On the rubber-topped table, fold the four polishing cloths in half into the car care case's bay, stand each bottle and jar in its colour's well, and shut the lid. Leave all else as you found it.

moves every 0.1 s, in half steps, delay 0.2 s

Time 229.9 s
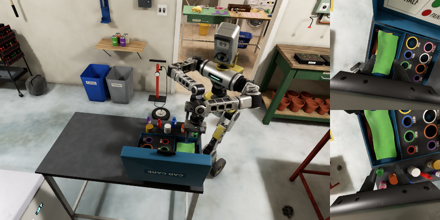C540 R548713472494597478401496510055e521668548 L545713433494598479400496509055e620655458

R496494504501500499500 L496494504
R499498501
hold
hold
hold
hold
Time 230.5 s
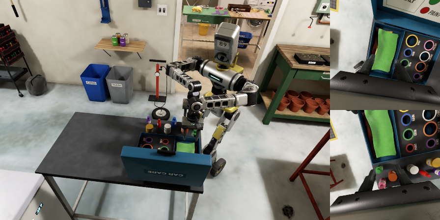C540 R547710474498598479400500510055e519667550 L543710435498598479400500509055e614654461

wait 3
R497502506 L500498503
R492504514500502500500 L503500506
R484508526500504500500 L506500511
R480510536499506499500 L510500515500502500500
R476514546499506499500 L515500522500504500500e521486498
R472516553499506501500 L518502531499508501503
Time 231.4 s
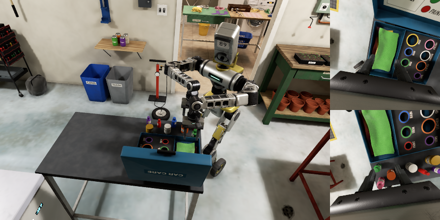C540 R544711477497598479401500511055e516668553 L544710436498598479400500509055e615654461

R466518559499508501500 L524502542499514501500
R465518563497508500500 L533504550499518501500
R465520563499508499500 L537506560497524503500
R465520563500508500500 L542508567497530503500
R468518560499508501500 L545508572497532503500
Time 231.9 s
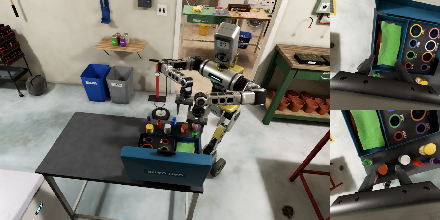C540 R536715493496597476402500518055e505670567 L550710447494597478402499521058e624650459

R469516556497508500500 L546508576494534503503
R473514549499508499500 L545508578494534503500e545490499
R477512542500506500500 L545508575494534503500e540490502
R484508529 L543510571494532503500
R489506517500502500500 L542510567493530502500
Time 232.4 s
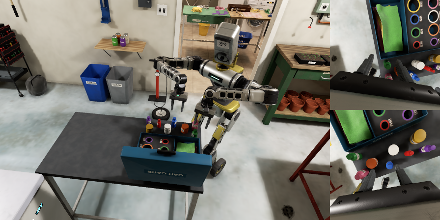C540 R528720508494597475403501525055e497673583 L562712467484596477413498550061e638648457

R495504509 L534506557494526500500
L528506546496522502503
L519504532496516502500
L513502521497510500500
L506502511
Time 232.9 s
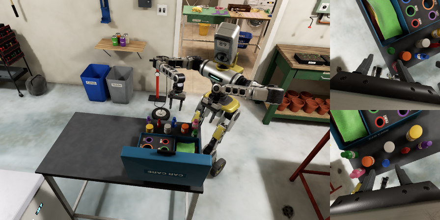C540 R526721511494597475404501526055e495675588 L572714482476594476428499569064e644648458

hold
hold
hold
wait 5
R500512497
R500526497
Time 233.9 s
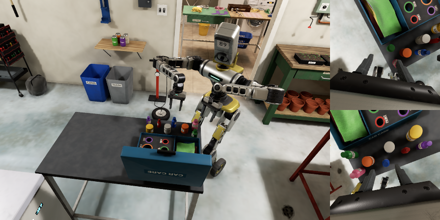C540 R526721511494597475404500526055e495674588 L573715484475594476430500572064e645647458

R500544497
R498556496
R500560494499500501500
R498558496
R500552497
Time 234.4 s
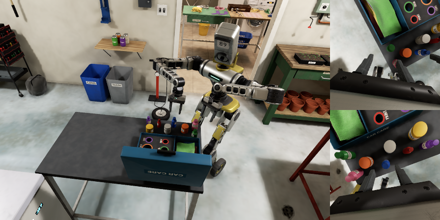C540 R526729510494597475404500526055e495679587 L573715484475594476430500571064e645647458

R500546497
R500540497
R499540499
R499536499
R500532500
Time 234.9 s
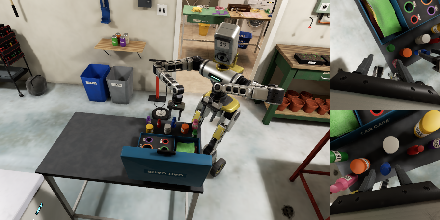C540 R526743509493597475404500526055e495685587 L573715484475594476430500571064e645647458

R500524500
R500516500
hold
R500502500
hold
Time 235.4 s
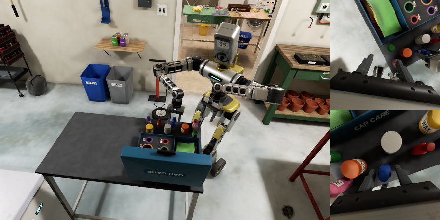C540 R526751509493597475404500526055e496689586 L573715484475594476430500571064e645647458

hold
R500500500500500500496
hold
R500500500500500500496
hold
R500500500500500500496
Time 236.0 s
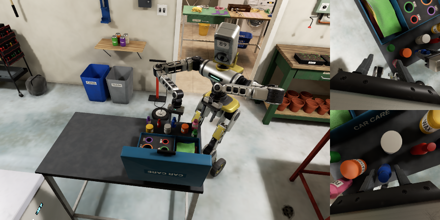C540 R525751509493596475404500526047e496689586 L573715484475594476430500571064e645647458

hold
R500500500500500500496
hold
R500500500500500500496
hold
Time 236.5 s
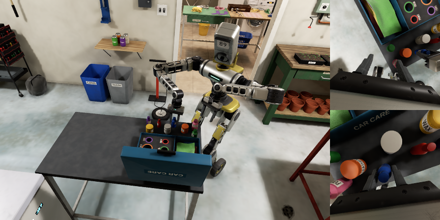C540 R525751509493596475404500526039e496689586 L573715484475594476430500571064e645647458

R500500500500500500496
hold
R500500500500500500496
hold
R500500500500500500496
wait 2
R500490500
R501478501
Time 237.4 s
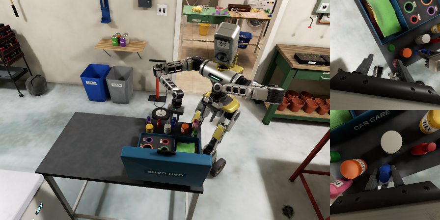C540 R526751509493596475404500526033e496689586 L573715484475594476430500571064e645647458

R501464501
R500456500503502500500
R499448504
R499438507500502500500
R499432513500504500500
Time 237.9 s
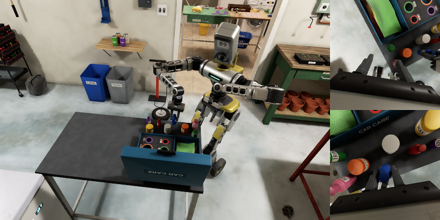C540 R526743509493597476404500527033e495686586 L573715484475594476430500571064e645647458

R499430518500506500500
R496436521500506500500 L499500501
R496448524500506500500
R494464530500508500500 L496500507
R493476537500508500500 L495502511501502499500
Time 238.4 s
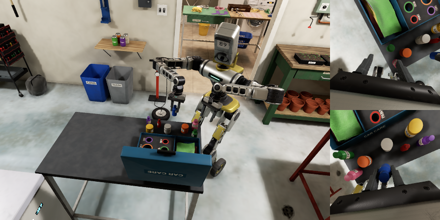C540 R525725514492597476405500531033e495678590 L573715484475594476430500572064e645647458

R489480547500510500500 L491502521501504499500
R485482557500514500500 L485504530500506500500e471486508
R482484566501516499500 L483506536500506500500e462484511
R479484571501516499500 L481506537500506500500e459486511
R478486576500518500500 L480508539501506501500e458490513
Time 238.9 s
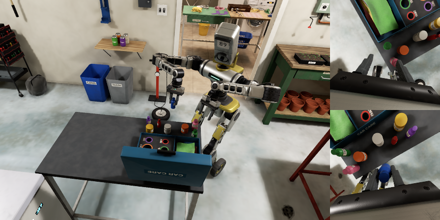C540 R522719526490597476409500541033e493675600 L570715489475594477432500574064e640646459

R477488577501518501500 L481510537500506500500
R478488576501518501500 L485510533500504500500
R479490571500518500500 L488512527500504500500
R481492567500516500500 L491516521
R482494560500516500500 L491520516
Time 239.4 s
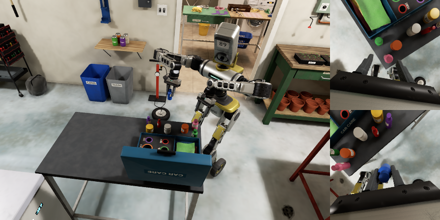C540 R516716546486597478417500555033e495675621 L566718499474594478436500577064e629643462

R486496550500514500500 L493528513
R490498540501512499500 L493536513
R492498531503510500500 L495540511
R495500523501508501500 L495542509
R496500518500506500500 L496540507
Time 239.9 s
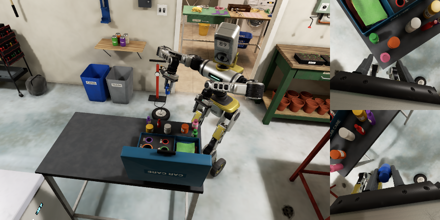C540 R512714560484597481424500566033e501676638 L563725503474594478437500577064e621645463

R496500518500508500500 L499538504e477514503
R498500517500508500500 L500538503e480514501
R498500514500506500500 L500538500e482518499
R499500510 L500540500
R499500507500502500500 L500540500
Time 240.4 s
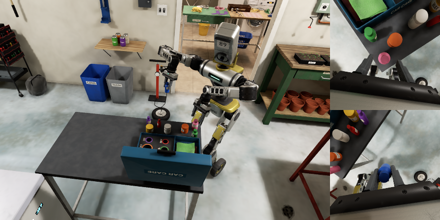C540 R511714565482597482429500571033e503677643 L563736504474594478436500577064e614649464

L500540500
L499538499
L499534499
L500528500
L500520500
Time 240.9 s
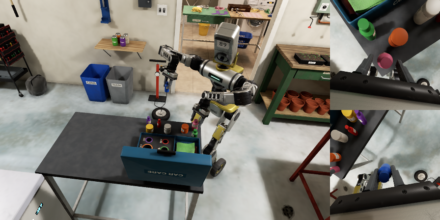C540 R511714566482597482430500571033e505677645 L563747504474594478436500577064e609656463

L500514500
hold
L500502500
Le500494500
hold
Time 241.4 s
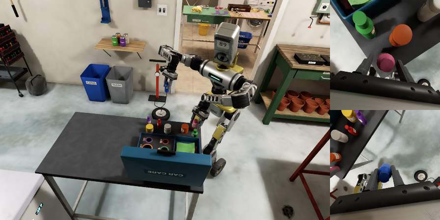C540 R511714566482597482430500571033e505677645 L563751504474594478436500577064e606660463

hold
L500500500500500500496
hold
L500500500500500500496
L500500500500500500496
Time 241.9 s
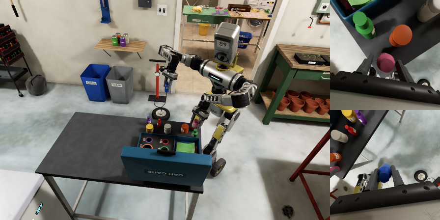C540 R511714566482597482430500571033e505677645 L562751504474594478436500577060e606660463

L500500500500500500496
L500500500500500500496
L500500500500500500496
L500500500500500500496
L500500500500500500496
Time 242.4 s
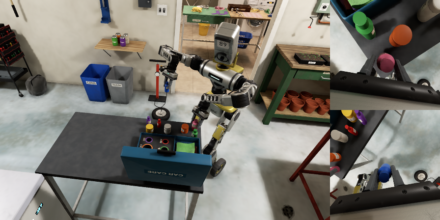C540 R511714566482597482430500571033e505677645 L562751504474594478436500577051e606660463

L500500500500500500496
L500500500500500500496
L500500500500500500496
L500500500500500500496
L500500500500500500496
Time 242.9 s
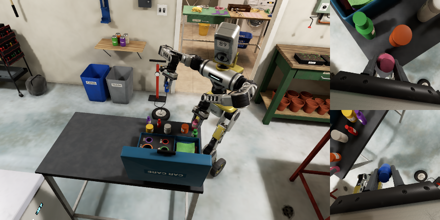C540 R511714566482597482430500571033e505677645 L562751504474594478436500577042e606660463

hold
L500500500500500500496
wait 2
B498500498
B495500490
B489500479
B484500468
R500498503 B479501458
R500498503 L500500503 B474501448
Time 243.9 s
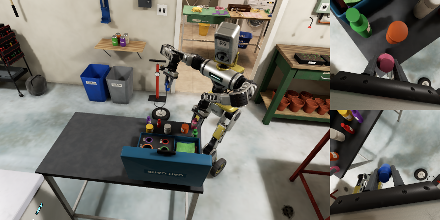C540 R513715573481597483433500574033e508677649 L562751508473594479440500580041e605659465

B470502440
L500500503 B466502433
R501500501 B464503427
B462503423
B461503421
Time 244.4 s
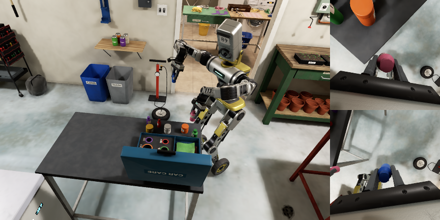C540 R528714604478597487451500587033e537677678 L561751531470594486458500591041e595660478

B460503420
B460503421
B462503423
B464502427
B466502432
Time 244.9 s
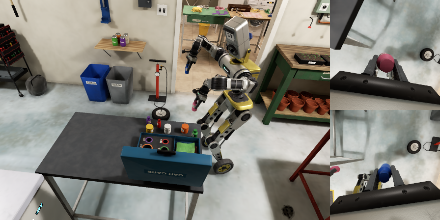C540 R559714640475597494478500598033e589677708 L569751560467594495487500599041e585660500

B469502438
B474502446
B478501456
L499500499 B483500466
R499500499 B488500476
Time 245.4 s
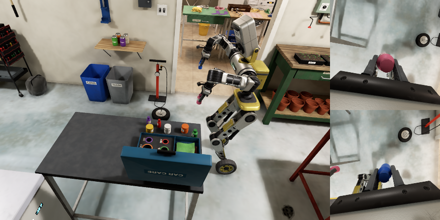C540 R589714661474597500501500600033e637677721 L581751581466594503510500599041e582660520

B494500487
R497500497 B500500497
L499500499 B508500501
B516500501
B523500500
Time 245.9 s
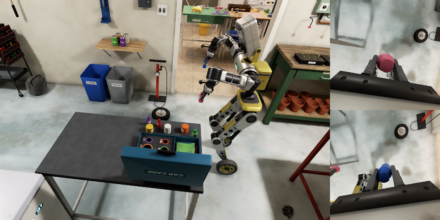C540 R597714665474597502507500600033e652677722 L584751586466594505516500599041e582660526

B531500500
B538500500
B545500501
B551500501
B557500501
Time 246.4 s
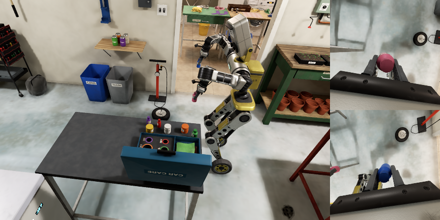C540 R581714667474597502507500600033e638677723 L568751587466594505516500599041e569660527

B561500500
B565500501
B568500501
B570500501
B571500501
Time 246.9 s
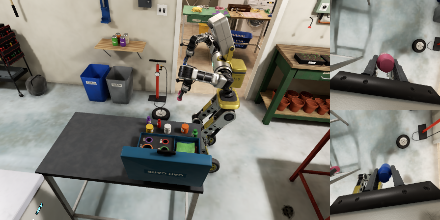C540 R549714669474597502507500600033e606677726 L536751590466594505515500599041e538660530

B572500501
B571500501
B570500501
B567500501
B564500501
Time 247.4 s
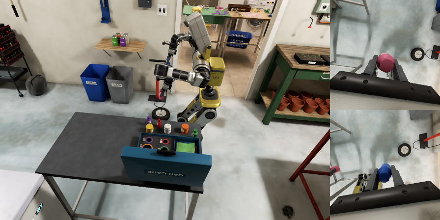C540 R510714673475597502507500600033e568677730 L498751593467594505515500599041e500660533

B560500501
B555500501
B549500501
B542500500
B536500500
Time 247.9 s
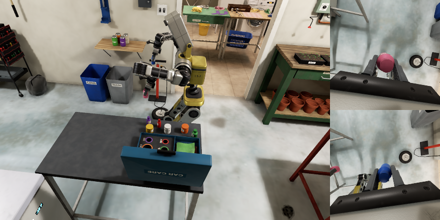C540 R477714675475597502506500600033e534677732 L465751595467594505515500599041e467660535

B529500500
B521500501
B513500500
B505500501
B502500506
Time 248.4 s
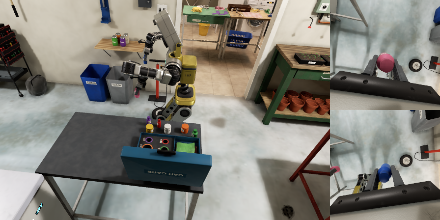C540 R461715676475597502506500600033e515677734 L449751597467594505515500599041e449660537

B503500517
B507500530
R496500499 L499500499 B511501542
L500500497 B513501552
B515501561
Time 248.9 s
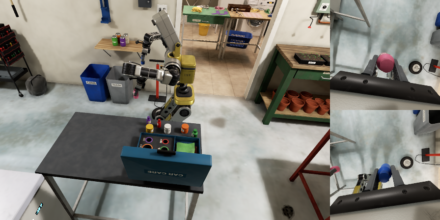C540 R454714672474597500500500600033e507677733 L447751591466594503508500600041e450660533

B516501568
B518501573
R500500497 B518501577
B518501578
B518501577
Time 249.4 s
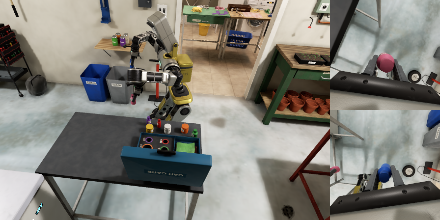C540 R431714650475597494475500597033e469677722 L445751570467594494484500599041e460660514

B518501574
B516501569
B514501562
R501498501 B512501553
B510501542
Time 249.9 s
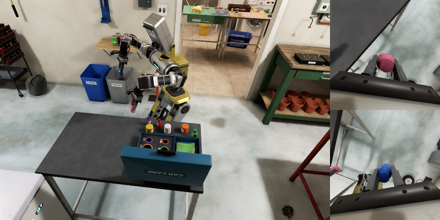C540 R414715619478597487450500587033e429677699 L448751546469594486458500591041e479660497

B508500531
R500500503 B505500519
B502500508
L500500503 B500500502
R501498501 B500500502
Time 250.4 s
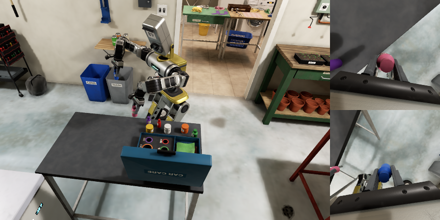C540 R408714604480597485440500580033e412677683 L452751536471594482447500585041e490660490

B501500504
B502500506
R500500500 B502500508
B502500509
L501500496 B503500511
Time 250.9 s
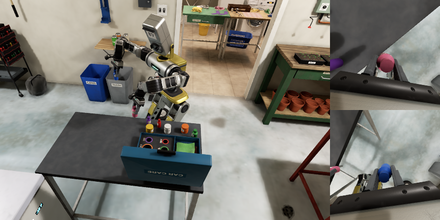C540 R408714602480597484438500579033e410677681 L452751535472594482446500584041e491660489

B503500512
B503500513
L500500500 B503500514
B504500515
B504500516
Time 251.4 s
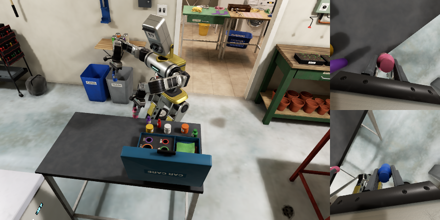C540 R407714597480597484435500576033e406677676 L454751531473594480442500581041e494660488

B504500517
B504500518
B504500518
B504500518
B504500517
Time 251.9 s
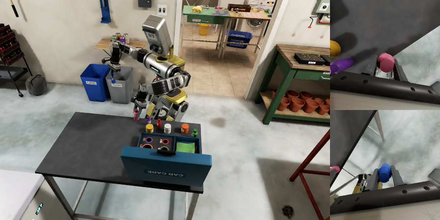C540 R405714589482597482430500572033e400677668 L456751527474594479437500578041e499660486

B504500517
B504500517
B504500517
B504500516
B504500515
